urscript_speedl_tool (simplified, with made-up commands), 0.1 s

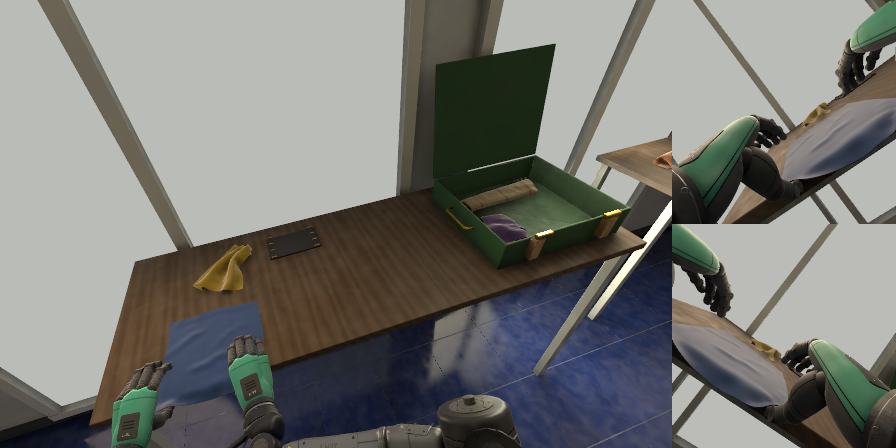R -261 668 345, -30 68 66, -29 -73 62, 70, tips 15 4 125, 21 88 125, 4 89 126, -12 89 122, -27 85 109. L -417 668 298, -11 69 72, 10 73 -68, 67, tips 15 -6 124, 21 -88 125, 4 -88 125, -13 -89 122, -28 -91 109. Base. Camera 700, -5 63 77, 100 8 0

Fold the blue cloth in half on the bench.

right: speedl(in_tool([-0.001, -0.018, 0.000, 0.00, 0.00, 0.00]), a=5)
right: rq_move(89)
right: set_thumb([0.001, 0.027, 0.000])
right: set_index([0.000, -0.026, 0.000])
right: set_middle([0.000, -0.026, 0.000])
right: set_ring([0.000, -0.027, 0.000])
right: set_little([0.000, -0.014, 0.000])
left: speedl(in_tool([-0.007, 0.020, -0.002, 0.00, 0.00, 0.00]), a=5)
left: rq_move(100)
left: set_thumb([0.000, -0.020, 0.000])
left: set_index([0.000, 0.032, 0.000])
left: set_middle([0.000, 0.026, 0.000])
left: set_ring([0.000, 0.030, 0.000])
left: set_little([0.000, 0.042, 0.008])
set_base([0.000, 0.000, 0.00])
